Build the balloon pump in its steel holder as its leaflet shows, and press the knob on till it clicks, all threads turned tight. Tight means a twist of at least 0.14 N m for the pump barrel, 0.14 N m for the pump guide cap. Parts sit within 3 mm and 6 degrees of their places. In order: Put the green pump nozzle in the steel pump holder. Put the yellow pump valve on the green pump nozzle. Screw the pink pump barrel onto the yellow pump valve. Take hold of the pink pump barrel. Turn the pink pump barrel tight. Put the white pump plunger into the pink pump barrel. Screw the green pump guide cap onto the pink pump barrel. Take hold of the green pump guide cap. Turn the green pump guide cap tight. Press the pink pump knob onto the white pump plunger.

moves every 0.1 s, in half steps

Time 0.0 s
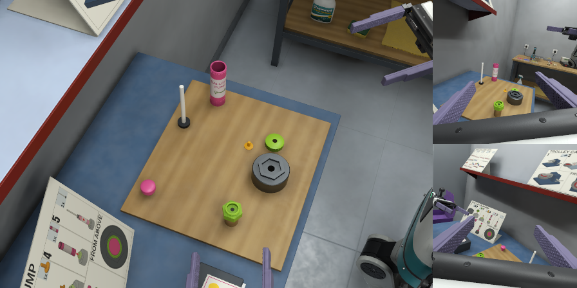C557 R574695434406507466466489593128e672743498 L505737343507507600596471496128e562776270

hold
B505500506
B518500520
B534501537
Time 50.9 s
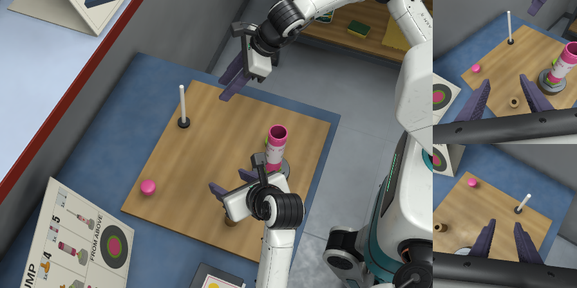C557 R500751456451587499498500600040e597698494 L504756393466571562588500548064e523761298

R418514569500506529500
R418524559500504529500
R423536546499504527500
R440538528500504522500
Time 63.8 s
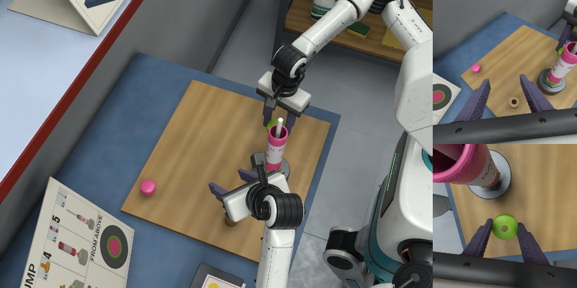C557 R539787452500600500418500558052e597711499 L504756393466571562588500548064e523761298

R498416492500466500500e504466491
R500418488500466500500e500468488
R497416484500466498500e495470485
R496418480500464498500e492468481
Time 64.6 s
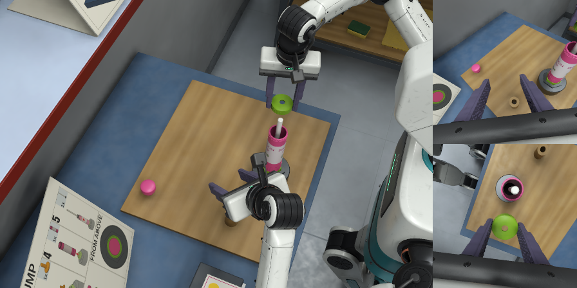C557 R538750443500600500400500508052e594697492 L504756393466571562588500548064e523761298

R495424464500466500500
R491430457500466500500
R489440447500468500500e476468454
R490456441500470500500e482464451
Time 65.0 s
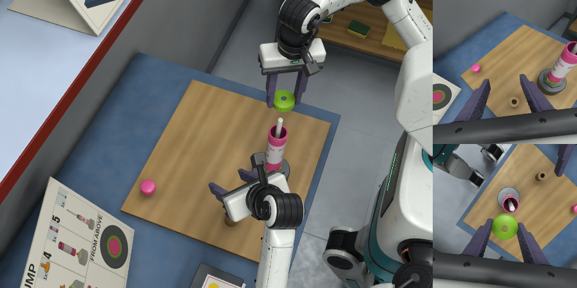C557 R536736433500600500402500482052e589690483 L504756393466571562588500548064e523761298

R492478449500474500500e487470458
R492502461500480500500e489486474
R496520478498484500500e491504494
R498530492498486500500e495512507
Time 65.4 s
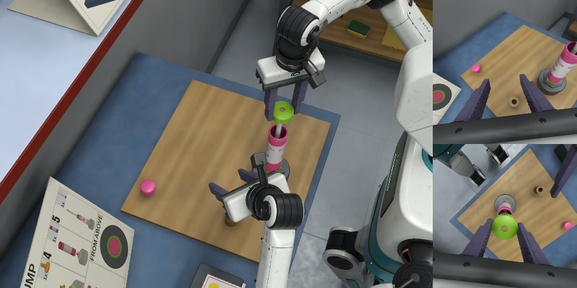C557 R535737425500600500406500467052e586687476 L504756393466571562588500548064e523761298

R500522500500492500500
R500508500500496500500
hold
hold
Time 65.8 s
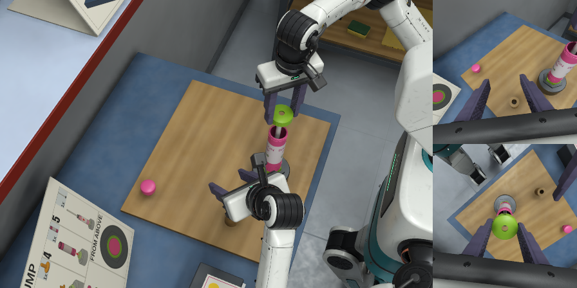C557 R535739425500600500407500464052e586688477 L504756393466571562588500548064e523761298

R498510500
R498520500
R500522502
R500520500
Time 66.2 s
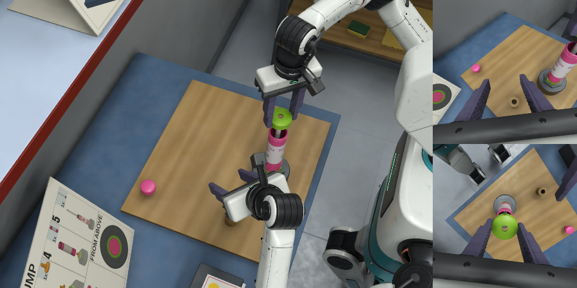C557 R534743425500600500407500464052e586689478 L504756393466571562588500548064e523761298

R500518500
R500518500
R500526500
R500536500
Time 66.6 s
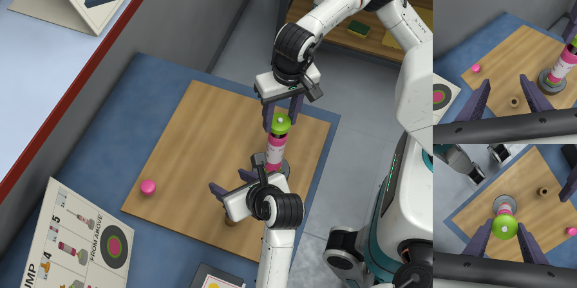C557 R534748425500600500407500464052e585691479 L504756393466571562588500548064e523761298

R502534500
R502528500
R500522500
R500516500
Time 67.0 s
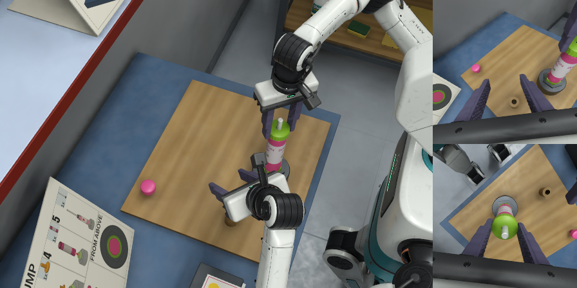C557 R535753425500600500407500464052e584694481 L504756393466571562588500548064e523761298

R500508500
hold
hold
R498502500500522500500
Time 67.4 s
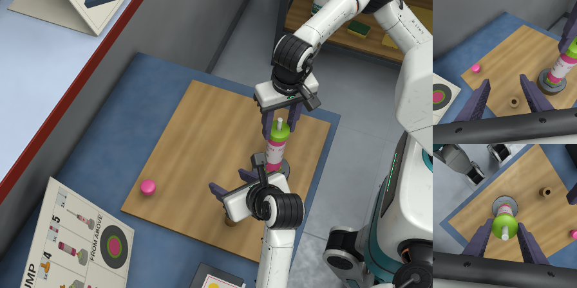C557 R535754425500600500406500466052e584694481 L504756393466571562588500548064e523761298

R498502500500548500500
R500502500500576500500e511478494
R500504500500598502500
R500504500500608502500
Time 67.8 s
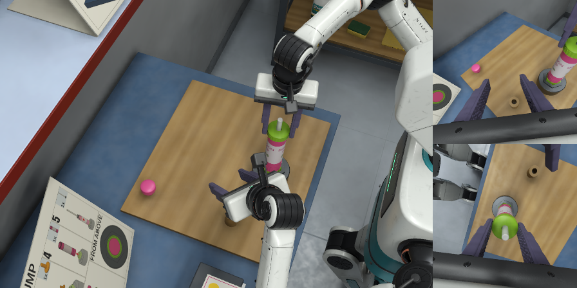C557 R535754425500600500404500528052e586691480 L504756393466571562588500548064e523761298

R498504500500610500500e514472489
R498504500500610500500
R500504500500610500500
R500504500500608502500
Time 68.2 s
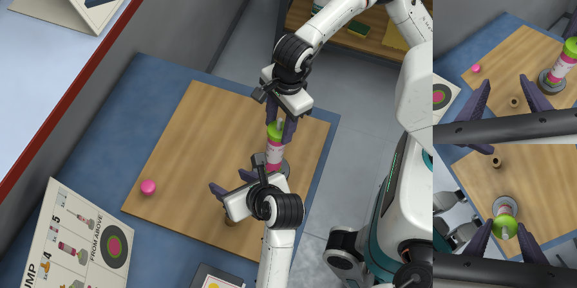C557 R535754425500600500456500590052e589685477 L504756393466571562588500548064e523761298

R498504500502608500500e516468480
R498504500500610500500
R498504500500610500500
R500504500500608500500
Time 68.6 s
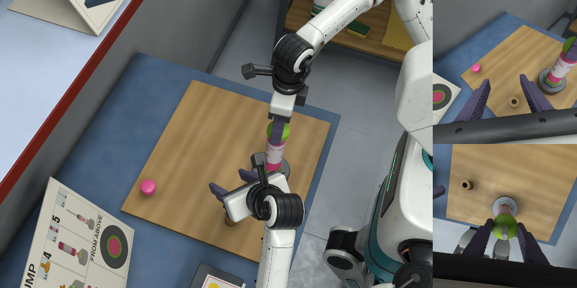C557 R535754425500600500536500593052e592679473 L504756393466571562588500548064e523761298

R498504500502610500500e516468470
R498504500502610500500
R498504500500608500500
R500504500500608500500
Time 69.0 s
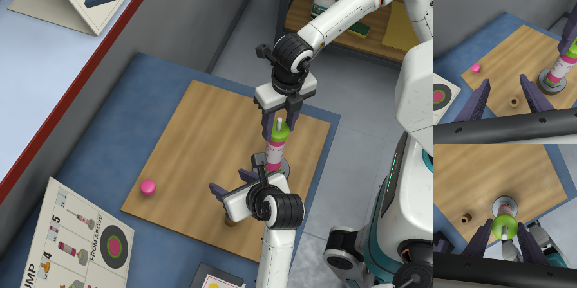C557 R535754425500600500593500536052e595672467 L504756393466571562588500548064e523761298

R500504500500610500500e509486482
R498504500500610500500e503496493
R498504500500602500511
R498504500500564500500
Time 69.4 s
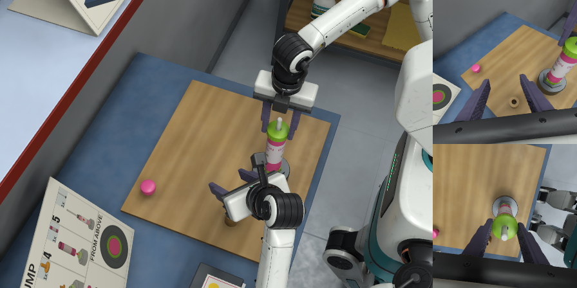C557 R535754425500600500592500462052e597669463 L504756393466571562588500548064e523761298

hold
hold
hold
hold
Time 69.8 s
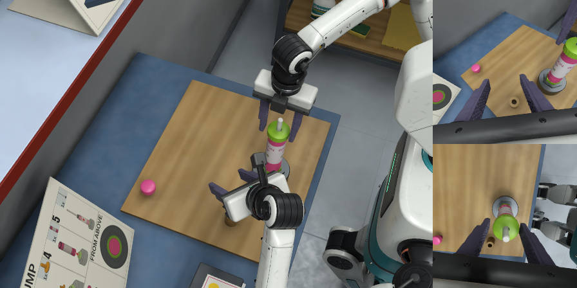C557 R534755425500600500591500458063e597669462 L504756393466571562588500548064e523761298

hold
hold
R500498500500458500500
R500498500500414500500
R500500500500398500500
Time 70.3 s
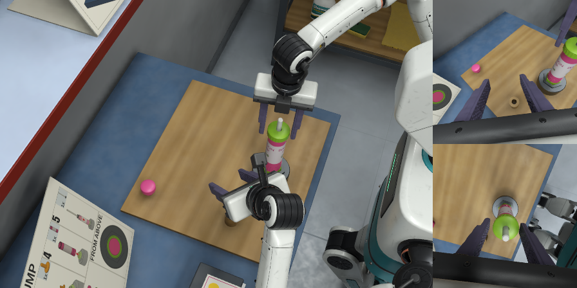C557 R534755425500600500599500489063e596671465 L504756393466571562588500548064e523761298

R500500500500398500500
R502500500500398500500
R500500500500398500500
R500502500500400500500
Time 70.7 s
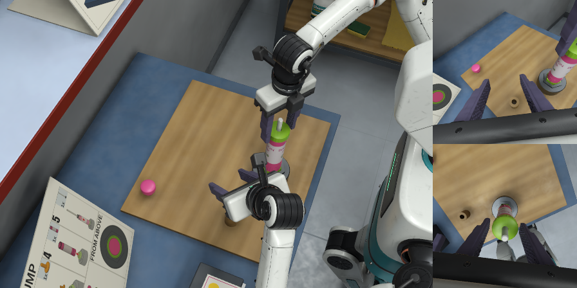C557 R534755425500600500578500563063e592678472 L504756393466571562588500548064e523761298

R500500500500400500500
R500500500500398500500e489522518
R500500500500398500500
R502500498500398500500
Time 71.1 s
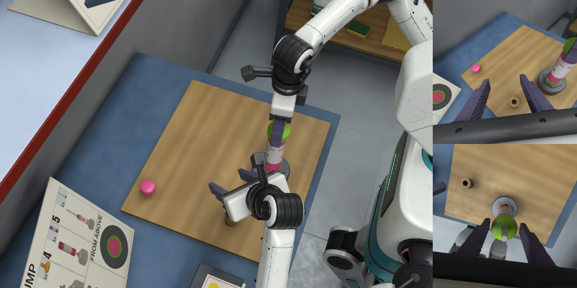C557 R534754425500600500512500599063e589683476 L504755393466571562588500548064e523761298

R500500498498398500500
R500500500498398500500e490524512
R500500500500400500500
R500500500500400500500
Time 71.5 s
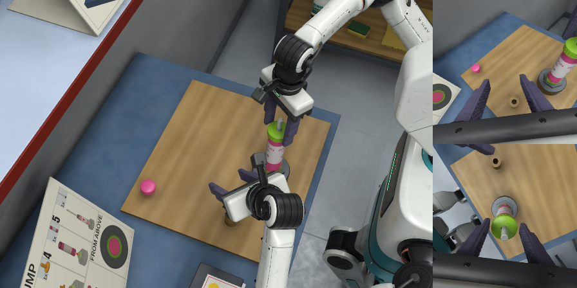C557 R534754425500600500439500579063e587689479 L504756393466571562588500548064e523761298

R500500500500398500500
R500500500500398500500e489520506
R502500500500398500500
R502500500500398500500
